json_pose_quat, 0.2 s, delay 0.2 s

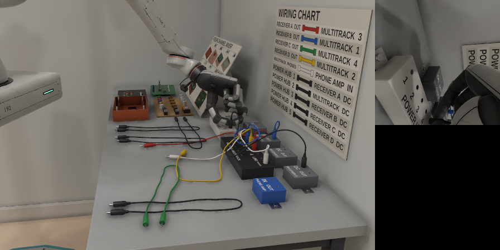R 664 350 44, 28 -65 -71, 93 37 3, 0, tips 22 54 154, 26 80 159, 9 64 89, -14 62 80, -32 60 72. Base. Camera 748 -703 422, -20 92 -34, 98 21 0
{"arm": {"position": [0.664, 0.350, 0.044], "rotation": [0.324, 0.525, 0.760, -0.204], "gripper": 0.000, "thumb": [0.022, 0.054, 0.154], "index": [0.026, 0.080, 0.159], "middle": [0.009, 0.064, 0.089], "ring": [-0.014, 0.062, 0.080], "little": [-0.032, 0.060, 0.072]}, "base": [0.000, 0.000, 0.000]}

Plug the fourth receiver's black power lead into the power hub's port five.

{"arm": {"position": [0.663, 0.350, 0.040], "rotation": [0.322, 0.522, 0.762, -0.208], "thumb": [0.022, 0.052, 0.154], "index": [0.026, 0.081, 0.159], "ring": [-0.015, 0.062, 0.079], "little": [-0.031, 0.060, 0.073]}, "base": [0.000, 0.000, 0.001]}
